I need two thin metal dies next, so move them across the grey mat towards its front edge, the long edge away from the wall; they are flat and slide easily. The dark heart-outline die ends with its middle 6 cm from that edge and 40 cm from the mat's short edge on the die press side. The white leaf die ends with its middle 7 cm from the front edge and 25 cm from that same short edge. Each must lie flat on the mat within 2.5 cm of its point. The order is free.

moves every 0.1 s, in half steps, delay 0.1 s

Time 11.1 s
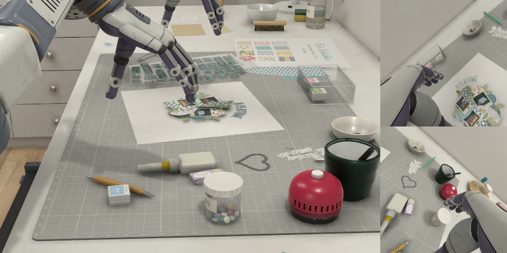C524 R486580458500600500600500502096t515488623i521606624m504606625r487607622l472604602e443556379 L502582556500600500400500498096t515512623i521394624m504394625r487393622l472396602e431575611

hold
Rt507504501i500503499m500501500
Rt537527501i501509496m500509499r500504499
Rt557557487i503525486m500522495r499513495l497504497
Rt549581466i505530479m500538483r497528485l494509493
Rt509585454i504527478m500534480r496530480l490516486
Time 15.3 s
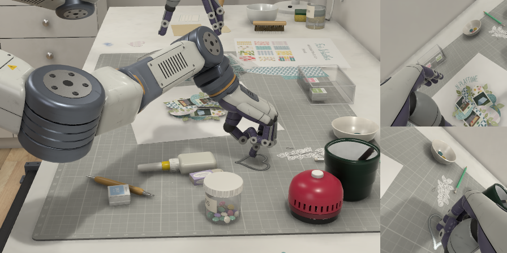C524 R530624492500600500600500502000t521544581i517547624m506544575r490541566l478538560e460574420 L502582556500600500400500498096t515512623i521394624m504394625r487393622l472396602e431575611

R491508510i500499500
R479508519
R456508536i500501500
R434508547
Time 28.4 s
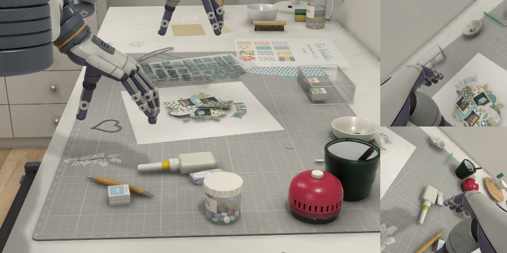C524 R471596476500600500600500502096t515488623i521606624m504606625r487607622l473603603e455538393 L502582556500600500400500498096t515512623i521394624m504394625r487393622l472396602e431575611

done
